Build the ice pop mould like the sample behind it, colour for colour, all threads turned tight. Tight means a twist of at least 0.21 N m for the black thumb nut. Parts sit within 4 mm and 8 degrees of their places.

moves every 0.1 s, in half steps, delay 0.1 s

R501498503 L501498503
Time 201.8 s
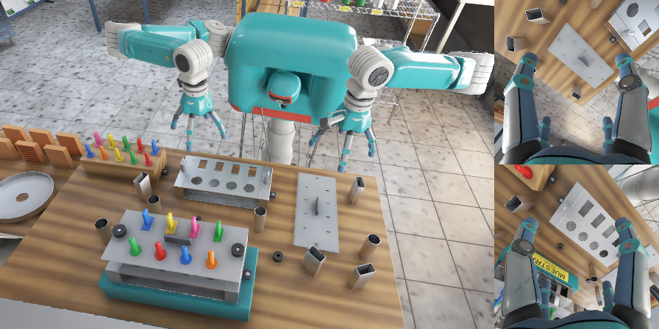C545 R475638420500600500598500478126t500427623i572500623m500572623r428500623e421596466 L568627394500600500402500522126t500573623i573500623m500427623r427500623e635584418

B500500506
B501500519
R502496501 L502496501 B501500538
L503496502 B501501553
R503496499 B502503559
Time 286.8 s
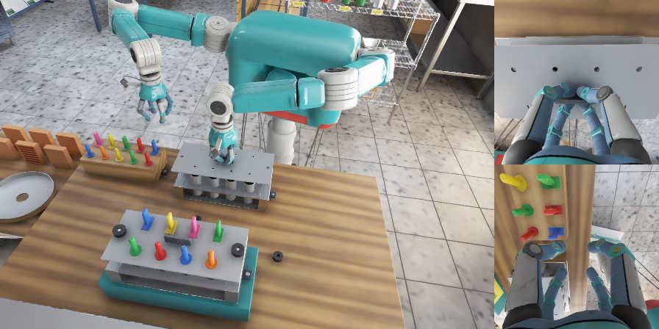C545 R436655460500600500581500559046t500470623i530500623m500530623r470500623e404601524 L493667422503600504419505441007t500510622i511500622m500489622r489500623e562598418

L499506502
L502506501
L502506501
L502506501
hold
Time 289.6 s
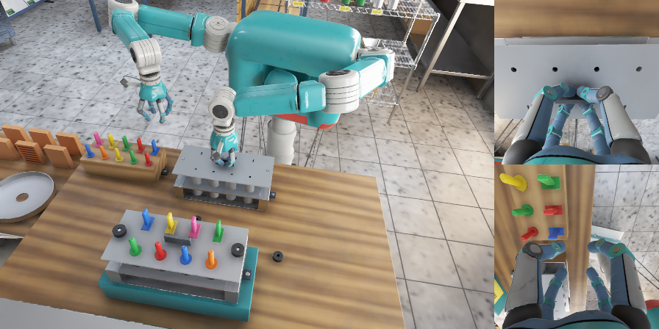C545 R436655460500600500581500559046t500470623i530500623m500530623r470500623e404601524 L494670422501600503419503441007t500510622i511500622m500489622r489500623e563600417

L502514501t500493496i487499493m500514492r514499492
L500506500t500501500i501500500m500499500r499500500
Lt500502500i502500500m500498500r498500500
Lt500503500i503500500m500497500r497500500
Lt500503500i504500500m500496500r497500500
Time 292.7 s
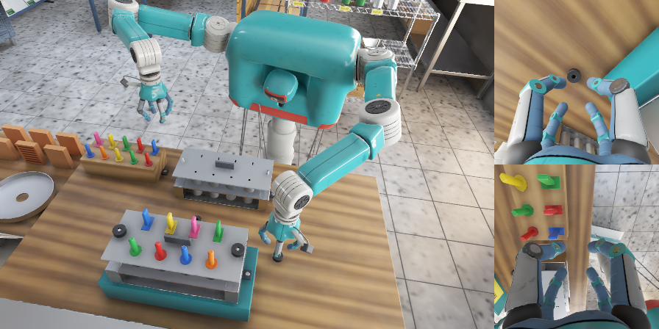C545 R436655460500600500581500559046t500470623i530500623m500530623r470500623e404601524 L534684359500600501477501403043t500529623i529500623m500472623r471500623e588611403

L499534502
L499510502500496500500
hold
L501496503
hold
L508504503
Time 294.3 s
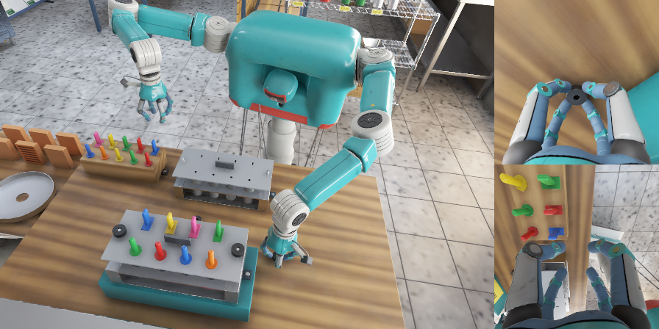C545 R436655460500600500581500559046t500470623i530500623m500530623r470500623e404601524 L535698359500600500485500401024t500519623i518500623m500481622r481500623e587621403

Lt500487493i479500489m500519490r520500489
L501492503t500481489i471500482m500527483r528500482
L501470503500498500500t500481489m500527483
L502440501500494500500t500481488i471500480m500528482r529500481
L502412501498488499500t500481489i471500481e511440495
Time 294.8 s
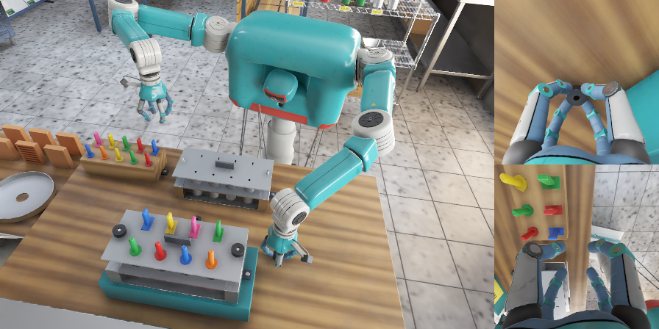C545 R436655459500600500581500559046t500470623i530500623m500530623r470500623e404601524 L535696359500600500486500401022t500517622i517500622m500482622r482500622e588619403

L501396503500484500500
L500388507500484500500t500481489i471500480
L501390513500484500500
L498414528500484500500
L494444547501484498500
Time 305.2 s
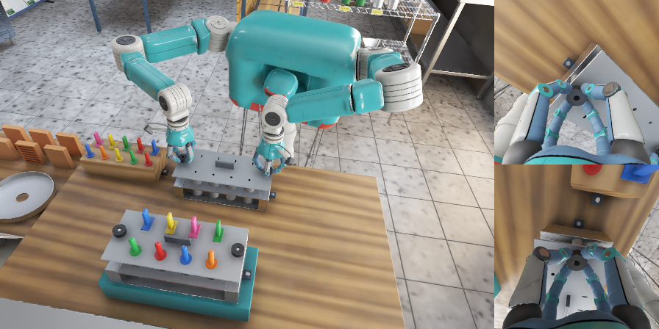C545 R459672428500600499576500565021t500483622i518500622m500518622r483500622e415616485 L527672417500600500467500406021t500517622i517500622m500482621r482500622e592589406

R502500501501606498500 L499500502500608500500i471499480m501527483r528499482
R502500501501608498500 L499500502502608501500i470499479m501527482r528499482e502512497
R502500501500608500500e501498498 L499500502500608500500i470499479m501527482r528499482
R502500501500608500500 L499500502500608500500i471499480m501527483r528499482
R502502501501608498500 L499500502500608500500i471499480m501527483r528499482
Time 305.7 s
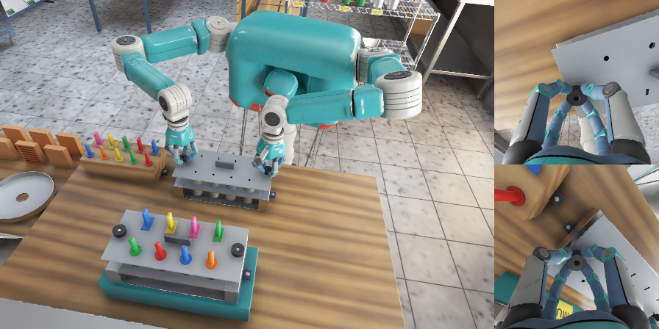C545 R459672428500600499596500471021t500483622i517500622m500518622r482500622e415616485 L527672417500600500403500476021t500517622i517500622m500482622r482500622e593593404

R502500501501608498500 L499500502501608498500i471499480m501527483r528499482
R502500501501606498500 L499500502501608498500i471499480m501527483r528499482
R502502501500606500500e500500500 L499500502502608501500i471499480m501527483r528499482
R502500501500606500500 L499500502502608501500i471499480m501527483r528499482
R502500501500608500500 L499500502500608500500i471499480m501527483r528499482e501508498
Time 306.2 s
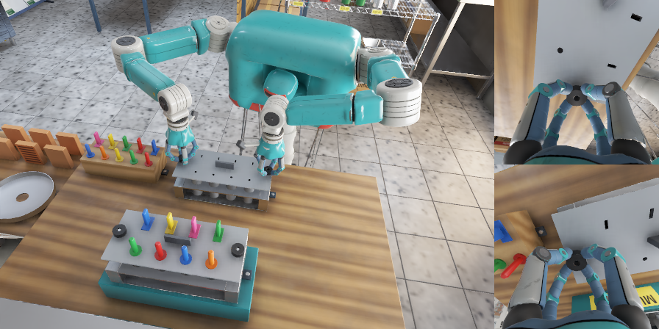C545 R459672428500600500528500404021t500483622i517500622m500518622r482500622e415617485 L527672417500600500427500568021t500517622i517500622m500482622r482500622e594597403

R502502501501608498500 L499500502500608500500i471499480m501527483r528499482
R502500501501606498500 L499500502500608500500i471499480m501527483r528499482
R502500501500606500500e500498500 L499500502500608500500i471499480m501527483r528498482
R502502501500606500500 L499500502500608500500i471499480m501527483r528498482
R502502501500606500500 L499500502500608500500i471499480m501527483r528498482
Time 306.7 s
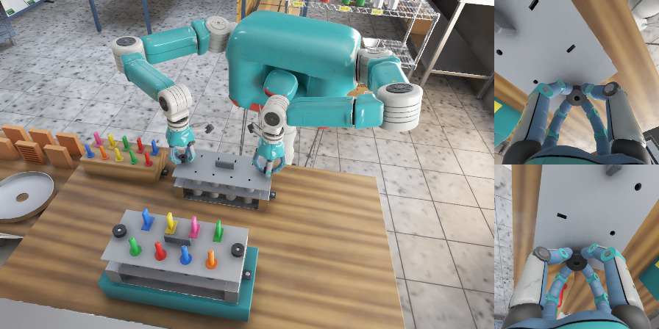C545 R459672428500600500434500425021t500483622i517500622m500518622r482500622e415617485 L527672417500600500518500598021t500517622i517500622m500482622r482500622e595600402

R500500500500608500500 L499500502501608498500i471499480m501527483r528498482e498508499
R502500501501608498500 L499500502501608498500i471499480m501527483r528498482
R502502501501606498500t500516491i478501488m500478488r521501488 L499500502500608500500t500486493i477499486m501521488r522499487
R502502501500606500500t500506498i492500497m500492497r508500497e500500500 L499500502500608500500t500495498i491500496m500508497r508500497
R502502501500600500500t500499500i501500500m500501500r499500500 L499500502500600500500t500501500i501500500m500499500r499500500
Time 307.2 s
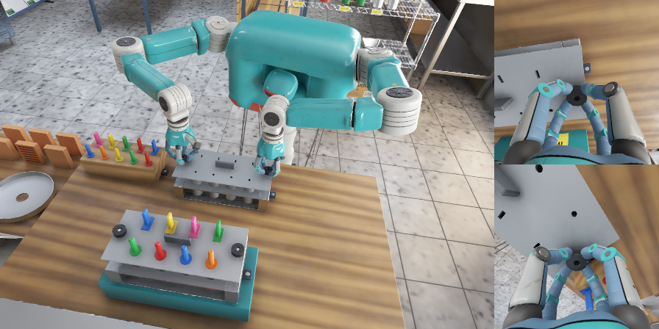C545 R459672428500600500401500514022t500483622i517500622m500518622r482500622e415618485 L527672418500600500592500539022t500517622i517500622m500482621r482500622e595602402

R502502501500564500500t500498500i502500500m500502500r498500500 L499500502500564500500t500502500i502500500m500498500r498500500
Rt500497500i503500500m500503500r497500500 Lt500503500i503500500m500497500r497500500
Rt500496500i503500500m500503500r496500500 Lt500503500i504500500m500496500r497500500
Rt500494500i506500500m500505500r494500500 Lt500505500i506500500m500495501r495500500
R499496502500500500500t500495501i505500501r495500501 Lt500505501i506500501m500495501
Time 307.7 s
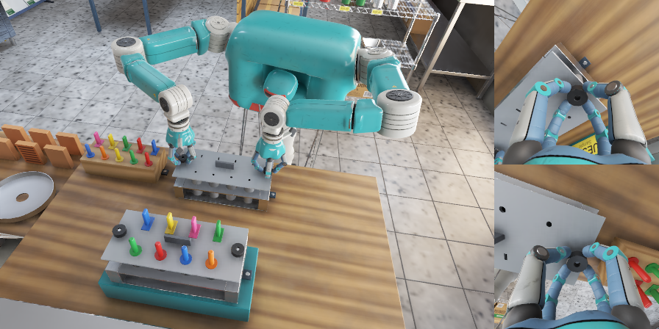C545 R460673428500600500419500558029t500479622i521500622m500522622r479500622e415618485 L527672418500600500600500492029t500522622i521500622m500479622r478500622e595603402

R499496502500494500500m500503501 L500498500500494500500r496500501
R499496502500456500500t500498501m500502501 L500498500500454500500m500497501e499490502
R501496503500416500500i501500500 L502498501500412500500
R501496503500400500500i501500500 L502496501500394500500
R502496501498396499500r499500500 L501496503500390500500
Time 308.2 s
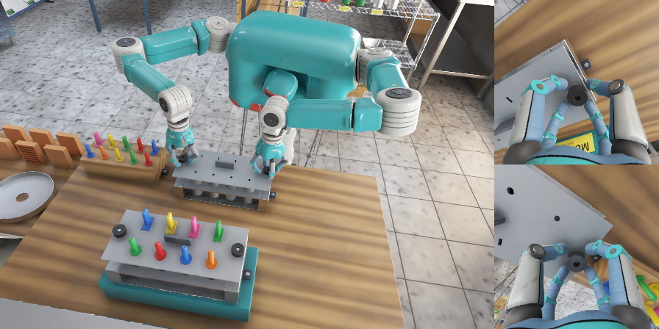C545 R459672428500600500404500529039t500474623i526500623m500526623r474500623e415618485 L527673417500600500597500525039t500526623i526500623m500474623r474500623e595602402

R502498501498394499500e500494500 L501498503499388502500
R501498503499394502500 L501498503499388502500
R502496501499396502500 L502496501500388500500
R502498501500396500500 L502496501500388500500
R500498500500394500500 L502498501498388499500e495484504
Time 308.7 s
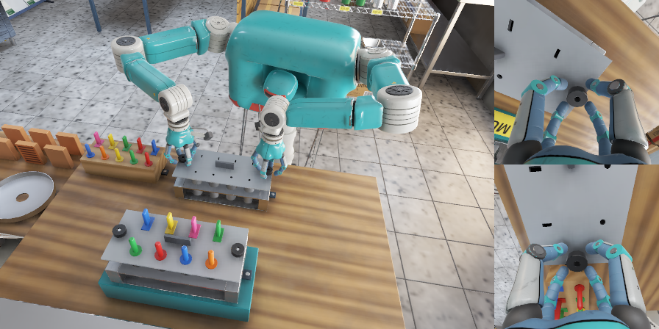C545 R460672428500600500422500437039t500474623i526500623m500526623r473500623e415617485 L527672418500600500528500596039t500526623i526500623m500474623r474500623e595600402

R499496502500394500500 L502498501498390499500
R501496503497396501500 L499496502499390502500
R502498501497396501500 L502498501499388502500
R502498501500394500500e502496497 L502498501499388502500
R501496503500394500500 L501498503500390500500
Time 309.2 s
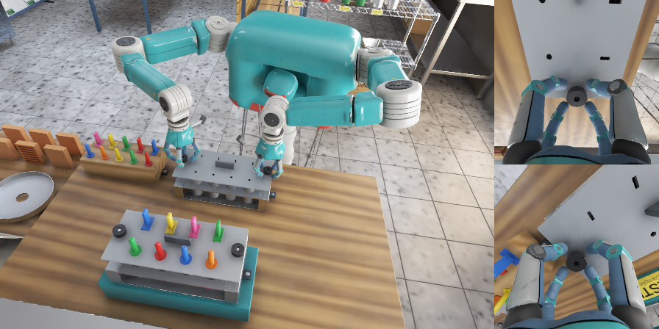C545 R459672428500600499509499400039t500474623i526500623m500526623r473500623e415617485 L527672417500600500431500572039t500526623i526500623m500474623r474500623e594597403

R499496502500396500500 L501498503500390500500
R499498502499396502500 L501498503498388499500e494482505
R502498501499394502500 L502496501497388501500
R502496501500394500500 L502496501499388502500
R502496501500396500500 L502496501500388500500
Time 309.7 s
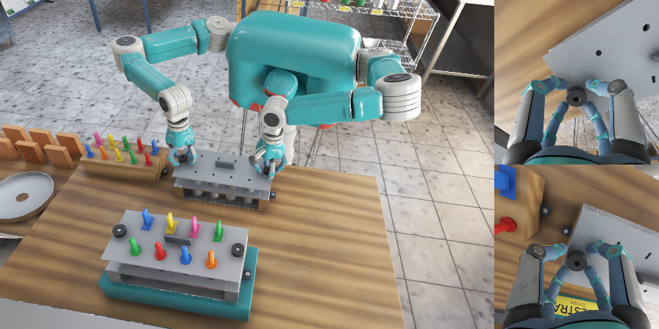C545 R459672428500600500588500453039t500474623i526500623m500526623r473500623e415617485 L527673417500600500403500477039t500526623i526500623m500474623r474500623e593594404

R502498501498396499500e500494500 L502498501500390500500
R501498503497394501500 L499498502499390502500
R501496503499394502500 L501496503499388502500
R501496503499396502500 L502496501500388500500e492480509
R500496500500396500500 L502498501500388500500
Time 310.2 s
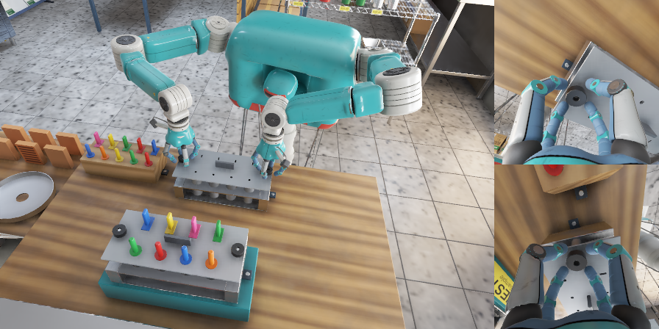C545 R460672428500600500588500547039t500474623i526500623m500526623r473500623e415616485 L527672418499600500471500404039t500526623i526500623m500474623r474500623e592590405

R499496502500394500500 L502498501498388499500
R502498501500394500500 L502498501500390500500t500495500i496500500m500505500r505500500
R502498501500396500500e500496500 L502496501499390502500t500494500i495500500
R502498501497396501500t500505500i496500500m500496500r504500500 L502498501500396500500t500494500i495500500m500506500r506500500
R501496503497394501500i495500500m500495500 L501498503500434500500t500495500i495500500m500506500r506500500
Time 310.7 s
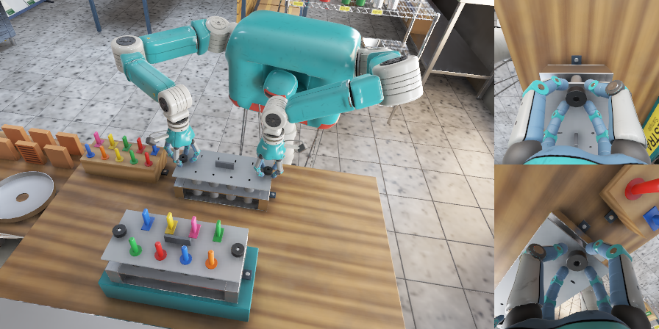C545 R460672428500600500510500600039t500474623i526500623m500526623r473500623e416616485 L527673417500600500568500426033t500523623i524500623m500476623r476500623e591585408

R501498503500402500500t500506500i495500500m500495500r505500500 L499498502500484500500t500496498i495500498m500506498r506500498
R500496500500438500500t500505500i495500500m500495500r505500500 L500496500500540500500t500489494i485500492m500516492r516500492
R502498501500486500500i495500500m500495500r505500500 L502498501500584500500t500483491i477500487m500524486r523500486
R501498503500540500500t500501499i499500499m500498499r501500499 L501496503500602500500t500488494i483500492m500518490r517500491
R501498503500582500500t500510495i486500493m500485493r513500494e500496500 L501496503500604500500t500487493i481500490m500521488r520500489
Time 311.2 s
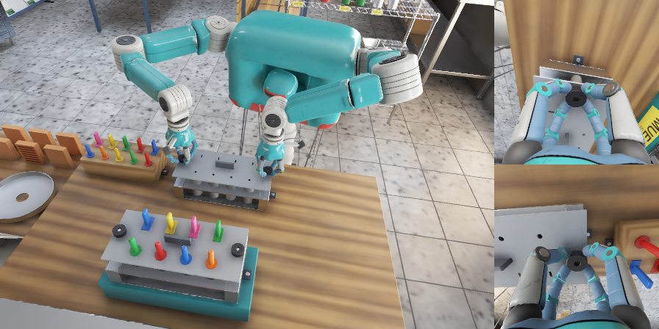C545 R459672428500600500448500585027t500481624i521500623m500521624r479500623e415616485 L527673417500600500566500425023t500518622i518500622m500481622r482500622e591586407

R501496503500602500500t500518489i475500485m500474484r524500486 L501496503500604500500t500486493i480500490m500522488r521500489
R502496501500604500500t500519489i474500484m500473483r525500485 L501494503500606500500i480500489r521500488
R502494501500606500500t500516491i478500487m500477486r521500488 L501496503500606500500t500486492e505508496
R502494501500606500500t500513494i482500491m500481490r517500491 L501496503500606500500
R502494501500606500500t500514493i481500490m500480489r518500490 L502494504500606500500
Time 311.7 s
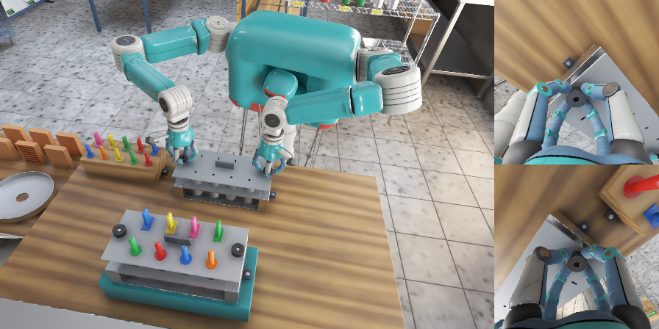C545 R459673428500600500532500595022t500483622i518500622m500518622r482500621e415616485 L527673417500600500474500403023t500517622i518500622m500481622r482500622e592590405

R502494501500606500500e500496500 L503496502500606500500
R502494501500604500500 L503496502500604500500
R502494501500604500500t500516492i478500488m500477487r520500489 L503496502501604498500t500483491i476500486m500525485r525500485
R502494501500606500500t500514493i481500490m500481489r517500491 L502496501501606498500t500481489i473500483m500529482r528500483
R502494501500606500500i482500490m500481490 L502496501500606500500t500478487i470500480m500531479r530500479
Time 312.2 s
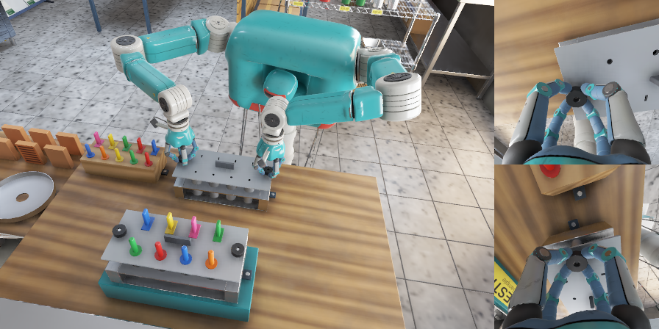C545 R459673428500600500597500526022t500483622i518500622m500518622r482500621e415616485 L527673417500600500405500468022t500517622i518500622m500482622r482500622e593594404

R502494501500606500500t500515492i479500489m500479488r519500489e500496500 L503494502500606500500t500481489i474500484m500528482r527500483e504506498
R502494501501604498500t500513493i483500491m500482490r516500491 L502494501500604500500t500486493i480500489m500522488r521500489
R502494501501604498500t500514492i480500489m500479489r518500490 L502496501500604500500t500484491i477500487m500524486r523500486
R502496501500606500500t500513494i483500491m500482491r516500492 L502496501500604500500t500485492i479500489m500523487r522500488
R502496501500606500500 L502496501501606498500t500486493i481500490m500521488r520500489
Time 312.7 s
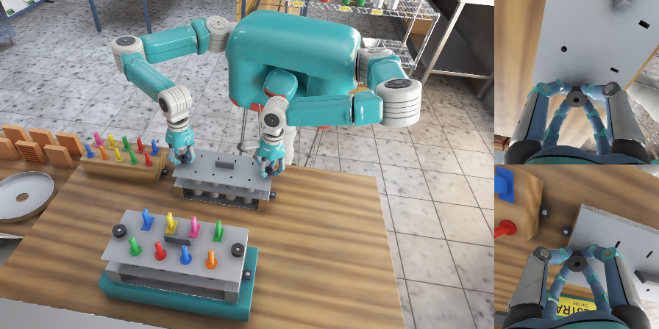C545 R459673428500600500575500434022t500483622i518500622m500518622r482500621e415617485 L527673418500600500421500561022t500517622i518500622m500482622r482500622e594597403

R502494501500606500500t500514492i481499489m500480488r518500490e500496500 L502496501501606498500t500485492i479500488m500522487r522500487e501508498
R502496501500604500500t500513493i483499491m500482490r516499491 L502496501500606500500t500486493i481500490m500521489r520500489
R502496501500604500500t500514492i482499490m500481489r517499490 L502496501500606500500
R502494501500606500500t500516491i479499488m500478487r520499488 L502496501500604500500
R502494501500606500500t500514492i481499490m500480489r518499490 L502496501500604500500e500502500
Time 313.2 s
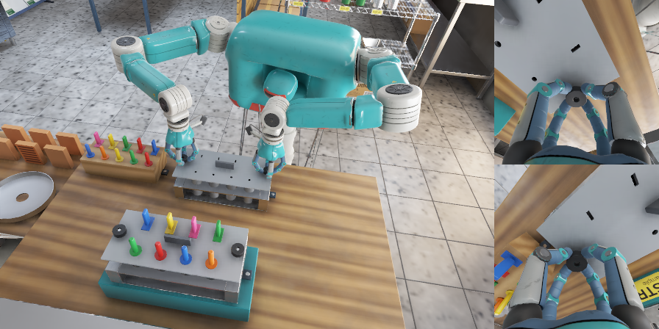C545 R459673428500600500486500401022t500483622i518500622m500518622r482500621e415617485 L527673418500600500507500600023t500517622i518500622m500481622r482500622e595600402

R502494501500606500500t500514493r517499491e501498498 L502496501500606500500
R502494501500604500500t500516491i479499488m500478487r520499488 L499496502501606498500t500487493i482500490m500520489r519500490
R502496501500604500500t500513493i483499491m500482490r516499491 L499496502501606498500
R502496501500606500500i483499491r516499491 L501496503500606500500t500490495i486500493m500515492r514500493
R500494500500606500500t500515492i480499489m500479488r519499489e501498498 L501496503500604500500t500497499i495500498m500505498r505500498
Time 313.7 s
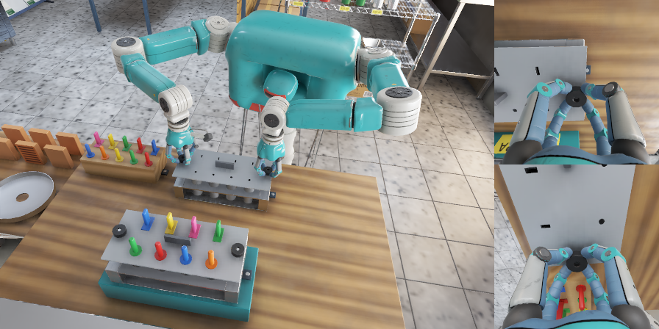C545 R459673428500600500410500456022t500483622i518500622m500518622r482500621e415618485 L527673417500600500587500549023t500518622i518500622m500481622r482500622e595602402

R500494500500604500500t500510495i487499494m500486493r513499494 L501496503500596500500t500501500i501500500m500499500r499500500
R502496501500606500500t500503498i495500498m500495498r505500498 L499496502500562500500t500502500i502500500m500498500r498500500
R501496503500598500500t500499500i501500500m500501500r499500500 L501496503500524500500t500503500i503500500m500497500r497500500
R501496503500562500500t500498500i502500500m500502500r498500500 Lt500504500i504500500m500496500r496500500
R501496503500522500500t500497500i503500500m500503500r497500500 Lt500505500i505500500m500495500r495500500
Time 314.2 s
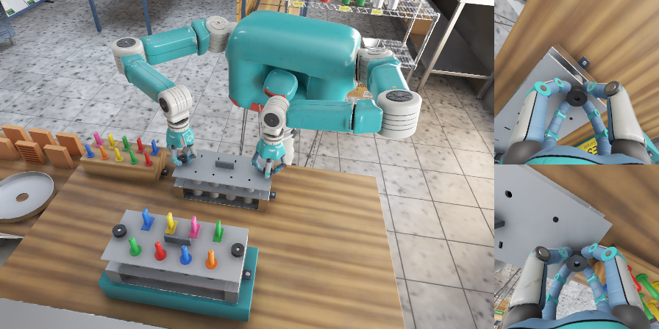C545 R459673428500600500413500549025t500482622i519500622m500520623r481500622e415618485 L527673418500600500599500485028t500521623i520500622m500479623r479500623e596604402

Rt500496500i504500500m500504500r496500500
Rt500494500i505500500m500505500r495500500 Lt500503500i503500500m500497500r497500500
Rr496500501 Li502500501
R502498501500492500500i503500501r497500501 L500498500500492500500
R502498501500456500500t500498501i502500501r498500501e501494498 L500498500500456500500
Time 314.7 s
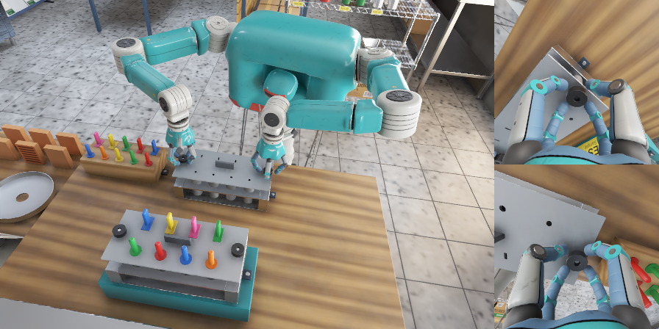C545 R459672428500600500418501558036t500475623i524500622m500525623r476500622e415618485 L527673418500600500599500485039t500526623i526500622m500474623r474500623e596604402

R499496502499418502500 L501498503500416500500
R499496502499400502500i501500500 L501496503499398502500e499490502
R501498503500396500500 L501498503499396502500
R502496501500394500500 L502498501500396500500
R502496501498394499500 L502496501500394500500
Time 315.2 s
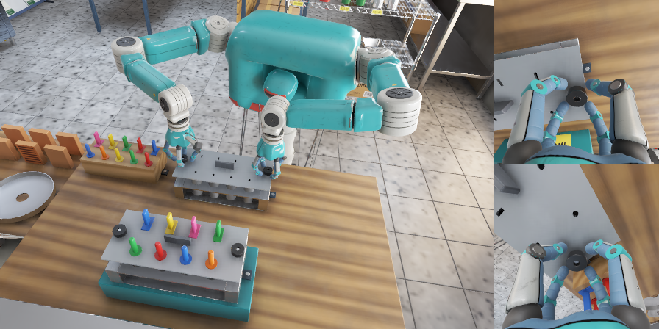C545 R459673428500600500400500491039t500473623i526500623m500526623r474500623e415617485 L527673418500600500585500553039t500526623i526500623m500474623r474500623e595602402

R502498501498396499500 L502496501500394500500e498484503
R501498503500396500500e501496498 L501496503499396502500
R501496503499394502500 L499498502499396502500
R500496500499394502500 L500498500500394500500
R500498500500396500500 L502498501500396500500
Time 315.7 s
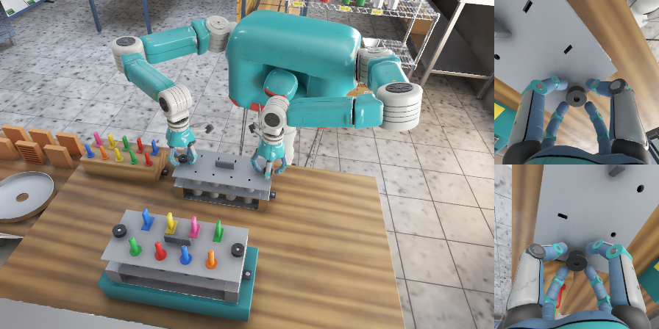C545 R459672428500600500453500412039t500473623i526500623m500526623r474500623e415617485 L527673418499600500503500600039t500526623i526500623m500474623r474500623e595599403

R502496501500396500500 L502496501498396499500
R501496503500396500500e501496498 L502496501498394499500
R501496503500394500500 L501498503499394502500
R502496501497394501500 L501498503499396502500
R502498501497396501500 L502496501500396500500
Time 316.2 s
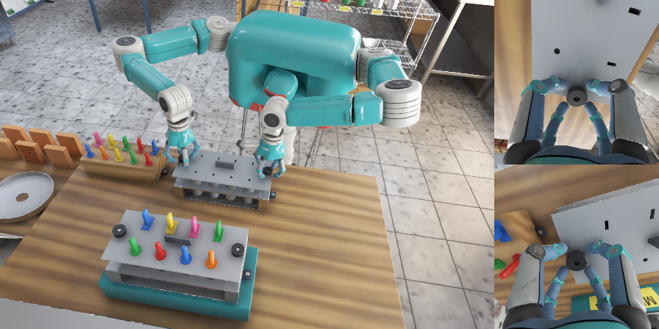C545 R459672428500600500547500412039t500473623i527500623m500526623r474500623e415617485 L527673418500600500418500558039t500526623i526500623m500474623r474500623e594597403

R499498502500396500500 L501496503500394500500
R499496502500396500500e501492498 L501498503500394500500e494484505
R502496501499394502500 L500498500497396501500
R502496501499394502500 L500496500497396501500
R501498503500394500500 L501496503500394500500
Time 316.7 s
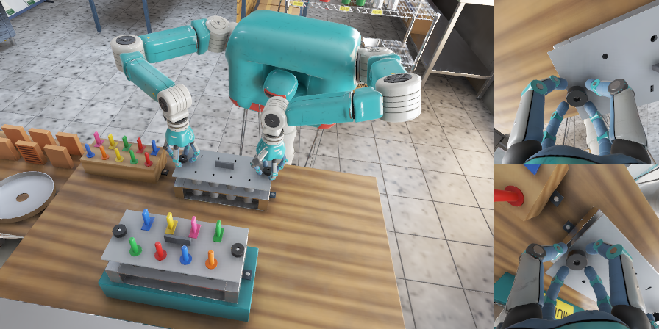C545 R459672428500600500599500490039t500473623i527500623m500526623r474500623e415616485 L527673417500600500406500465039t500526623i526500623m500474623r474500623e593594404

R501498503500396500500 L502498501500394500500
R501496503499396502500 L502498501499396502500
R502496501497394501500 L501496503499396502500
R502496501498394499500e500494500 L502496501500394500500e492480509
R499498502500396500500 L499498502500394500500
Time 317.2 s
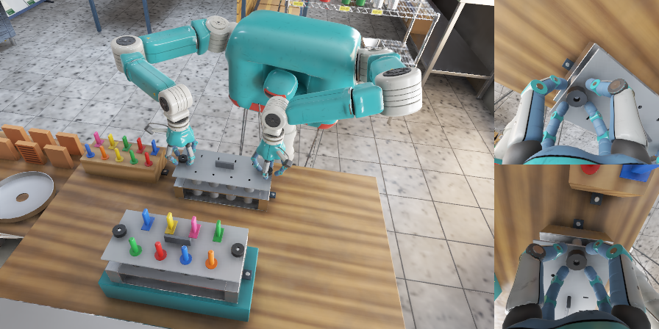C545 R460672428500600499563500577039t500473623i527500623m500526623r474500623e415617485 L527673417499600500478500403039t500526623i526500623m500474623r474500623e593591405

R499496502499396502500 L500498500498396499500
R502498501500394500500t500505499i496500500m500497500r504500500 L502498501500396500500t500497500i496500500m500503500r503500500
R502498501500396500500t500506499i495500500m500496500 L502496501499396502500t500496500i495500500m500504500r504500500
R501496503500404500500t500505500r505500500 L502496501500402500500i495500500
R501496503500438500500t500504500i495500500m500496500r505500500 L501496503500438500500t500496500i495500500m500504500r504500500
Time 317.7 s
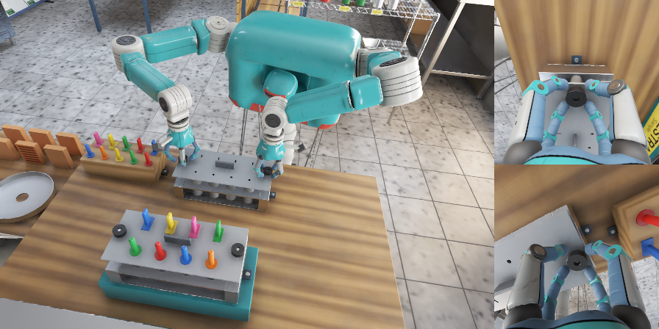C545 R459672428500600500471500596034t500477623i524500623m500524623r476500623e415616485 L527673417500600500569500427035t500524623i524500623m500475623r476500623e591586407

R502498501498484499500t500504500i495500500m500496500r505500500 L501498503500484500500t500496500i495500500m500504500r504500500
R502498501500540500500t500501500m500496500e500494500 L501498503500540500500t500496501m500504501r504500501
R501498503500584500500t500505498i491500496m500492497r508500496 L500498500500584500500t500498499i495500498m500504499r503500499
R501498503500602500500t500516491i476500485m500477487r523500486 L502498501500602500500t500489495i482500491m500516492r516500492
R502498501500604500500t500524485i466500475m500468477r533500476 L501500503500604500500t500483490i473500483m500526484r526500484
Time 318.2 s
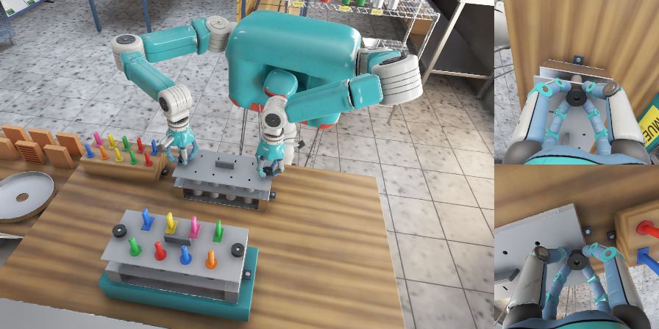C545 R459672428500600500475500597026t500481623i520500623m500520623r481500623e415616485 L527673418500600500566500425027t500520623i520500624m500479624r479500624e591586407

R502496501500604500500t500522487i469500479m500471481r530500480 L501498503500604500500t500486492i476500486m500522487r522500487
R502494501500606500500t500521487m500471480r530500479 L501496503500606500500i478500488m500521489r520500489
R501494503500606500500t500521487i469500479r530500479e501494498 L501496503500606500500t500486492i476500486m500522487r522500487e502510497
R501494503500604500500t500516491i475500486m500477487r524500486 L501496503500604500500t500483490i473500483m500525484r525500484
R502494501500604500500t500515492i478500487m500479488r522500487 L501496503500604500500t500484491i474500484m500525485r525500485
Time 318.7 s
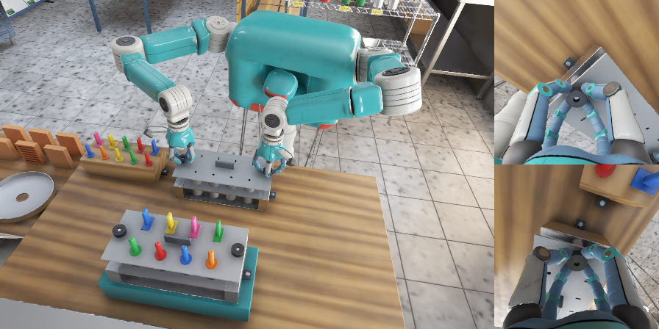C545 R459673428500600500567500574021t500483622i518500622m500518621r483500622e415616485 L527673417500600500474500404023t500518622i518500622m500481622r481500622e592591405

R502494501501606498500 L501496503500606500500i473500484
R502496501501606498500i477500487 L501496503500606500500t500483491i473500483m500525485r525500485
R502496501500604500500 L501496503501604498500
R502496501500604500500e500494500 L501496503501604498500e502510497
R502496501500606500500t500517490i474500484m500476486r525500485 L501496503500604500500
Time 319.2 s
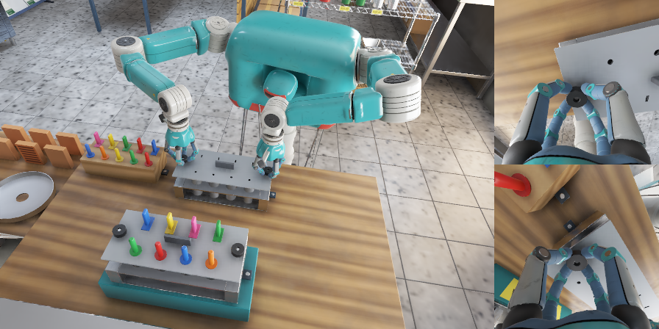C545 R459673428500600500599500486022t500483622i518500622m500518621r483500622e415617485 L527673417500600500405500468023t500518622i518500622m500481622r482500622e593595404

R502496501500606500500t500519488i472500481m500474483r527500482 L503496502500606500500
R502496501501604498500t500521486i469500478m500471480r530500479 L502496501502606501500
R502494501501606498500t500521487i469500479 L502496501503606499500t500482490i472500482m500527484r526500484e504506498
R502494501500606500500 L502496501500604500500t500483491i473500484m500525485r525500485
R502494501500606500500t500522486i468500477m500470479r531500478 L501496503498604499500t500482490i472500482m500526484r526500484
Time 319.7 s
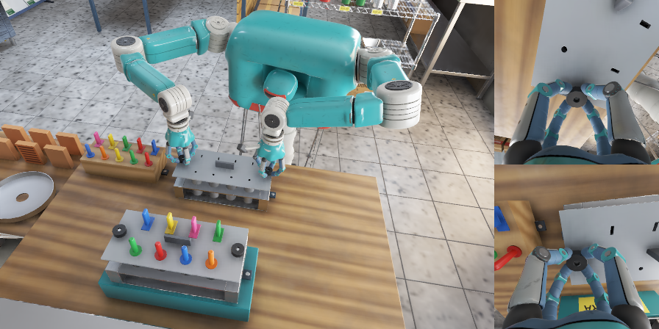C545 R459673428500600500543500410021t500483621i518500622m500518621r483500622e415617485 L527673417500600500421499561023t500518622i518500622m500481622r482500622e594598403

R502494501500606500500t500520488i471500481m500473482r528500481e501496498 L502496501500606500500t500484491i474500484m500525485r525500485
R502496501500604500500t500515492i477500487m500479488r522500487 L502496501501606498500
R502496501500604500500t500517490i474500484m500476485r525500484 L502496501500604500500
R502494501500604500500t500516491i476500485m500477486r524500485 L502496501500604500500t500483490i472500483m500526484r526500484
R502496501500606500500t500515492i477500487m500479488r522500487 L502496501500606500500t500484491i474500484m500525485r524500485e500500500
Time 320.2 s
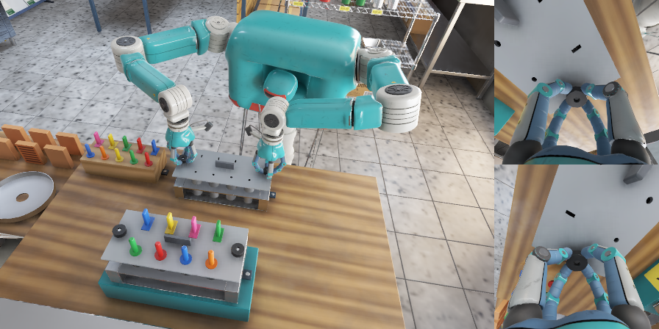C545 R459673428500600500449500414022t500483622i518500622m500518621r483500622e415617485 L527673418500600500506500600023t500518622i518500622m500481622r482500622e595601402

R502496501500606500500 L502496501500604500500
R502496501500606500500t500518490i474500484m500476485r525500484 L502496501500604500500t500483490i472500483m500526484r526500484
R502496501500606500500t500515492i477500487m500479488r522500487e501498498 L502496501500606500500t500484491i474500484m500525485r524500485
R502496501500604500500t500512494i482500491m500484492r517500491 L501496503500606500500t500488494i480500489m500519490r519500490
R502496501500604500500t500504499i494500498m500494498r506500498 L501496503500604500500t500496498i493500497m500507497r507500497
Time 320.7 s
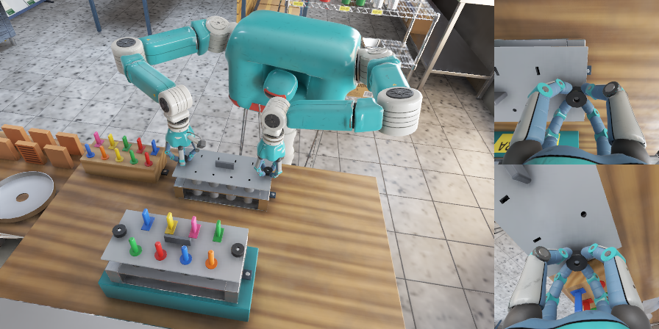C545 R459673428500600500400500495022t500483622i518500622m500518621r483500622e415618485 L527673418499600500586500550023t500518622i518500622m500481622r482500622e596602402

R502496501500598500500t500499500i501500500m500501500r499500500 L499496502500596500500t500501500i501500500m500499500r499500500
R502496501500562500500t500498500i502500500m500502500r498500500 L499496502498562499500t500502500i502500500m500498500r498500500
R500496500500522500500t500497499i503500499m500503499r497500499 L501496503500524500500t500503500i503500500m500497500r497500500
R499498502t500496500i504500500m500503500r497500500 L501498503500504500500t500503500i503500500m500497500r497500500
R501498503t500495500i505500500m500505500r494500500 L502498501
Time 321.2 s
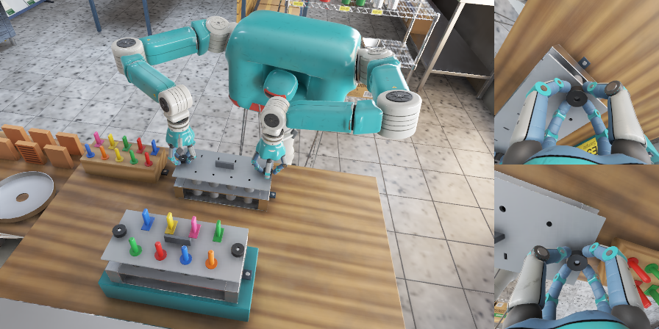C545 R459672428500600500418500558028t500480622i520500622m500521622r480500622e415618485 L527673418500600500599500486029t500521622i521500623m500479622r478500622e596604402

R501498503500500500500t500495501i505500501m500504501r495500501 Lt500502500i504500500m500498500r498500500
Rm500503501 Lt500502500m500497500r498500500
R501498503500476500500m500502501 L502498501500476500500t500503501m500497501r498500501
R501496503500434500500e500494500 L501496503500432500500i502500501r498500501e496492502
R501496503500406500500r499500500 L499496502500402500500
